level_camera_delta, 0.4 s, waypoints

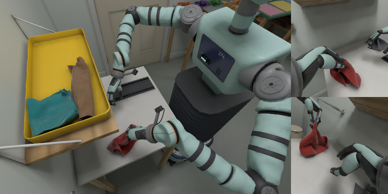R -122 596 414, 15 94 -32, -58 -17 -80, 38, tips 13 14 104, 17 65 106, 3 65 105. L -38 571 254, -22 81 54, 93 1 36, 0, tips 12 -38 105, 22 -41 105, 2 -41 106. Base. Camera 709, 2 80 59, 100 -3 0

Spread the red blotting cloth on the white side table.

R500500500t500500500i500500500m500500500 L518452516482503493500t503477490i494510495m502508496 B500500500
